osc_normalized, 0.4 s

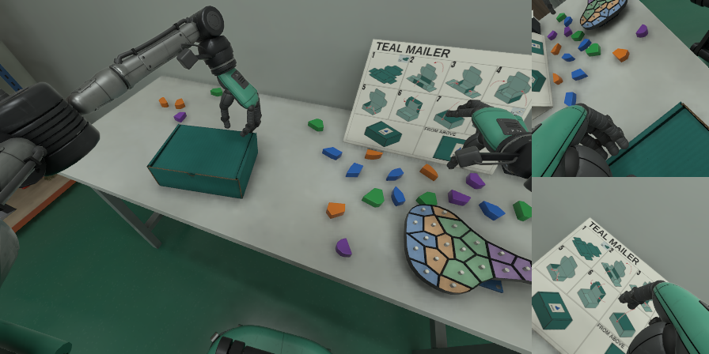R 599 -294 172, 55 2 -83, 83 4 55, 96, tips 15 -13 123, 24 105 124, 7 106 125, -10 40 66, -21 39 59. L 568 207 154, -7 27 -96, 9 96 26, 30, tips 15 -24 124, 21 -69 126, 4 -70 126, -13 -70 122, -27 -72 109. Base. Head 13 43. Camera 134 18 509, 62 17 -77, 22 -97 -3

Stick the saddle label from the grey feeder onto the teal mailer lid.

[0.000, 0.000, 0.000, 0.000, 0.000, 0.000, -1.00, 0.000, 0.000, 0.000, 0.000, 0.000, 0.000, 0.000, 0.000, 0.000, 0.000, 0.000, 0.000, 0.000, 0.000, 0.000, 0.000, 0.000, 0.000, 0.000, 0.000, 0.000, 0.36, 0.000, 0.000, 0.000, 0.000, 0.000, 0.000, 0.000, 0.000, 0.000, 0.000, 0.000, 0.000, 0.000, 0.000, 0.000, -0.014, -0.567, 0.017, 0.000, 0.000]
